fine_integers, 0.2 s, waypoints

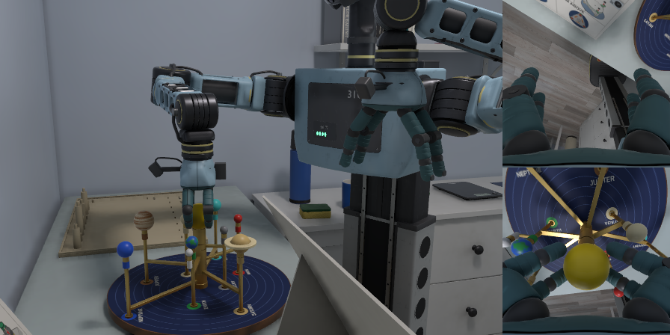R 454 -90 145, 0 0 -100, -64 -77 0, 41, tips 19 -28 112, 19 29 113, -19 29 113, -19 -29 113. L 371 263 307, 0 0 -100, 0 -100 0, 112, tips 19 66 131, 19 -66 131, -19 -66 131, -19 66 131. Base. Camera 1007 615 448, -69 -70 -21, -71 70 0
45351,-8975,14535,29496,-10694,23,4088,1858,-2822,11244,1857,2886,11301,-1857,2860,11278,-1857,-2855,11285,37136,26310,30664,-31412,-5,30,11170,1857,6610,13104,1857,-6606,13105,-1857,-6606,13105,-1857,6614,13102,0,0,0

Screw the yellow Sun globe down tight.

45337,-8978,14521,29568,-10497,35,4092,1858,-2862,11283,1857,3000,11337,-1857,2858,11285,-1857,-2848,11294,37132,26315,30662,-31405,-4,36,11170,1857,6610,13104,1857,-6606,13105,-1857,-6606,13105,-1857,6614,13102,-5,7,-1
